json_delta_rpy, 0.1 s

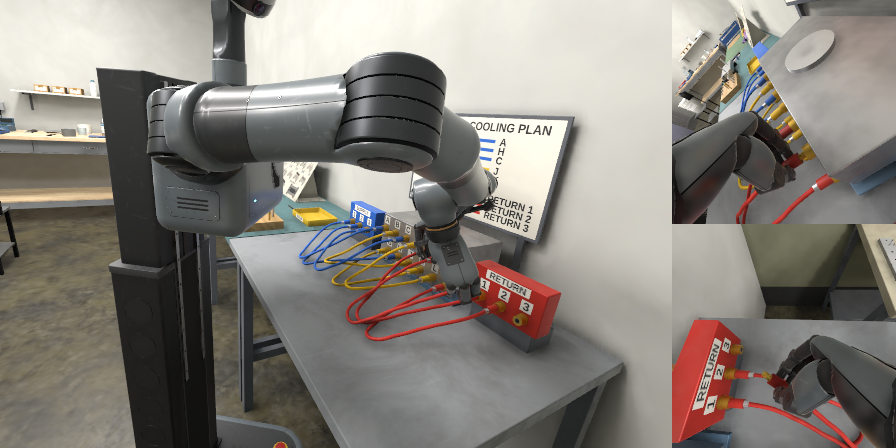R 562 4 965, 28 60 -75, 28 -80 -53, 9, tips 18 37 122, 25 63 124, 6 62 124, -14 43 57. L 522 190 949, 2 -12 -99, 60 -80 11, 9, tips 16 -32 124, 24 -58 125, 6 -56 125, -13 -42 56. Base. Camera 346 -657 1279, -10 95 -30, 99 13 8

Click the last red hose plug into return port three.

{"right": {"grip": 0.00}, "left": {"position": {"x": 1.6, "y": 0.3, "z": 0.1}, "rotation": {"roll": 0.0, "pitch": -0.2, "yaw": 0.8}, "grip": 0.00}}
